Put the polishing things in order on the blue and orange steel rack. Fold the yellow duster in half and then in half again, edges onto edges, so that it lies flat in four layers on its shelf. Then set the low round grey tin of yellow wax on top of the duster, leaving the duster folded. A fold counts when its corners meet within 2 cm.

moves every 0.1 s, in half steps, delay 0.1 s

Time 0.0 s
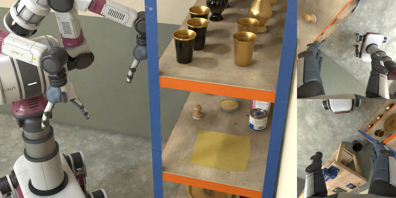C534 R416736575500600500590500545126t500425645i523574647m500574647r477574647e341661595 L487742655500600500411500455126t500576645i523426647m500426647r477426647e414652653

hold
L498502500500502502500
L497508505503510505500
L492520510508522511500
L483532518512538518500
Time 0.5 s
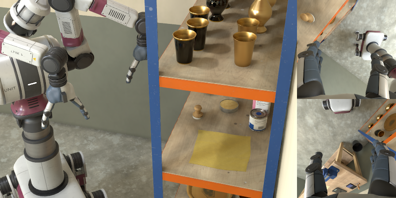C534 R416736575500600500590500545126t500425645i523574647m500574647r477574647e341661595 L486744657496600503407498463126t500576645i523426647m500426647r477426647e416652653

L477542525515554525500e549494519
L474550532515570534500e564494526
L473554536514584540500e575500529
L475554538512598549500e584504532
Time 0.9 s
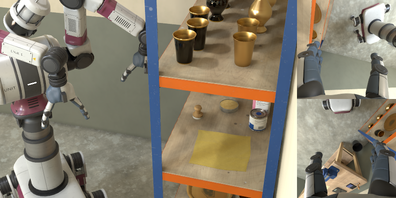C534 R416736575500600500590500545126t500425645i523574647m500574647r477574647e341661595 L479756665476594524406472519126t500576645i523426647m500426647r477426647e429651658

L479554537507612554500e593510536
L487554535500622559500e600518541
L497556527492632563500e603526546
L511558514485638564500e605536552
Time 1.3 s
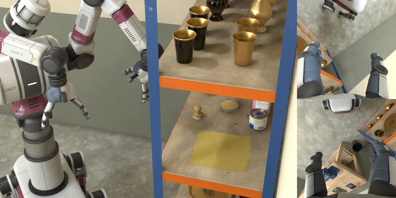C534 R416736575500600500590500545126t500425645i523574647m500574647r477574647e341661595 L477767672471582549478444580126t500576645i523426647m500426647r477426647e450655667

L522560498478640562500e603544554
L532562477473642559500e599552557
L538562456470642553500e594562558
L542558436468638543500e584568560
